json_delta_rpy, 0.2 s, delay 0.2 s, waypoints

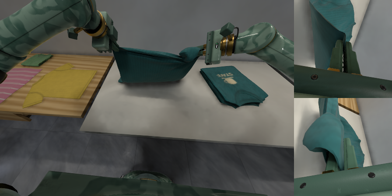R 603 -137 270, 38 82 -42, 71 3 70, 5. L 593 179 288, 64 -9 -76, 77 0 64, 4. Base. Camera 166 6 487, 62 5 -78, 8 -100 0

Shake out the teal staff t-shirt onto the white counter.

{"right": {"position": {"x": -39.9, "y": -3.4, "z": -40.0}, "rotation": {"roll": -5.0, "pitch": -2.6, "yaw": 5.9}, "grip": 0.00}, "left": {"position": {"x": -40.7, "y": 6.6, "z": -40.0}, "rotation": {"roll": 0.0, "pitch": -0.6, "yaw": 0.2}, "grip": 0.00}, "base": {"forward": -0.1, "left": 0.0, "turn_left": 0.0}}
